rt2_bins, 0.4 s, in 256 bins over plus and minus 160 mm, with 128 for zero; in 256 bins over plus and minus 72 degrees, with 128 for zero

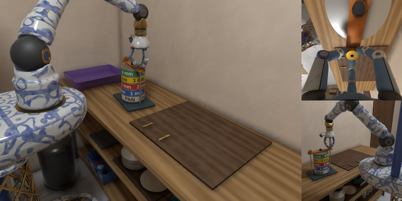R 567 28 248, 0 0 -100, 76 -65 1, 24, tips 0 -20 145, 18 10 145, -17 11 145. Base. Camera -156 -725 553, 66 61 -43, 69 -72 3

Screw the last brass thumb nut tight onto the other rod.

0 129 129 128 129 128 42 238 128 128 128 128 128 128 128 128 128 128 128 128
